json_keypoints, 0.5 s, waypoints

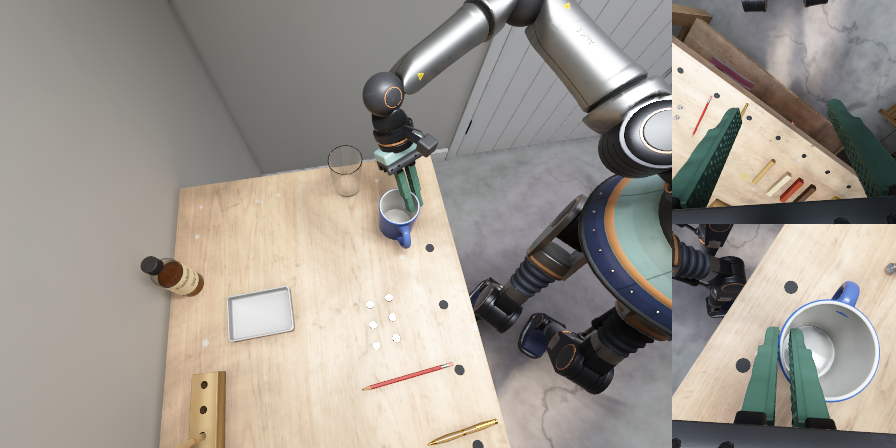R 245 -479 75, 18 50 -85, 95 -33 0, 9. L 347 -20 377, 0 0 -100, 0 100 0, 80. Camera 550 -378 689, -26 -30 -92, -62 78 -8
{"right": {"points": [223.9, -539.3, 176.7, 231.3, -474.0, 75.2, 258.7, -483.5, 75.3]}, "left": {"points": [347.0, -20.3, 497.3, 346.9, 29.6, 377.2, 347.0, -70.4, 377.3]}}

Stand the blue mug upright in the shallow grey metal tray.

{"right": {"points": [230.3, -538.8, 204.5, 244.4, -476.2, 102.7, 263.0, -483.5, 102.7]}, "left": {"points": [347.0, -20.4, 497.2, 346.9, 29.5, 377.2, 346.9, -70.5, 377.3]}}
